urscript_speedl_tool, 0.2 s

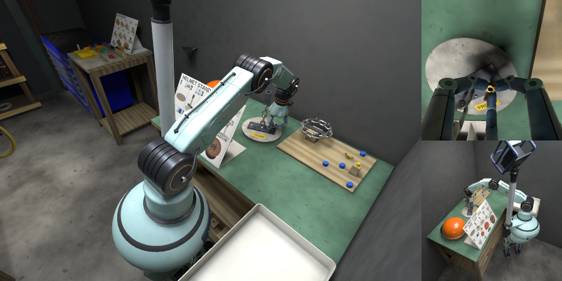R 314 696 887, -7 100 3, 12 3 -99, 12, tips 0 -15 133, 11 6 131, -12 6 132. Base. Camera 738, -1 66 75, 100 1 0

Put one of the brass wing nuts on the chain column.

speedl(in_tool([0.000, 0.000, 0.000, 0.00, 0.00, 0.00]), a=5)
rq_move(255)
set_thumb([0.000, 0.000, 0.000])
set_index([0.000, 0.000, 0.000])
set_middle([0.000, 0.000, 0.000])
set_base([0.000, 0.000, 0.00])
